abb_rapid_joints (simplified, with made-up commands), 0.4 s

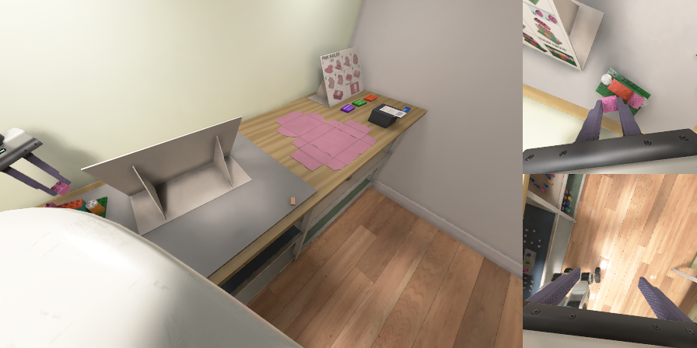R joints 115 79 -87 120 -71 111 -126, 331 -361 306, 0 0 -100, -16 -99 0, 128. L joints 55 118 -86 70 124 -67 43, 146 749 142, 13 -4 -99, -98 -13 -13, 31. Torso joints 394. Base. Head 30 46. Camera 140 40 564, 60 35 -72, 50 -87 0
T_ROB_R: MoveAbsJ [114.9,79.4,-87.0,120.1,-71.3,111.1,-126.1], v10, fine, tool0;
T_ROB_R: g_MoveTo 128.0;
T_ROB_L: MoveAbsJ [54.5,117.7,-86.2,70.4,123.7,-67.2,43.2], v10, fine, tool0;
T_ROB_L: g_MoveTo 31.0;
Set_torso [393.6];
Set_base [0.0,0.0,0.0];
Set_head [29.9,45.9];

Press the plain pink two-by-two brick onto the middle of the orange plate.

T_ROB_L: MoveAbsJ [54.0,119.4,-90.1,68.3,131.9,-67.9,63.9], v60, fine, tool0;
T_ROB_L: g_MoveTo 0.2;
Set_head [29.8,45.9];
